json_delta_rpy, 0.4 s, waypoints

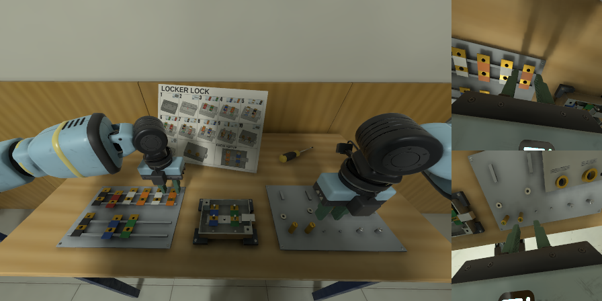R 384 -241 103, 0 0 -100, 1 -100 0, 29. L 498 176 39, -1 0 -100, 0 -100 0, 34. Base. Head 0 40. Camera 208 0 445, 77 0 -64, 0 -100 0

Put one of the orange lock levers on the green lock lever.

{"left": {"position": {"x": 0.8, "y": -1.9, "z": -14.7}, "rotation": {"roll": 0.0, "pitch": -0.5, "yaw": 0.0}}, "base": {"forward": -0.1, "left": -0.1, "turn_left": 0.0}}
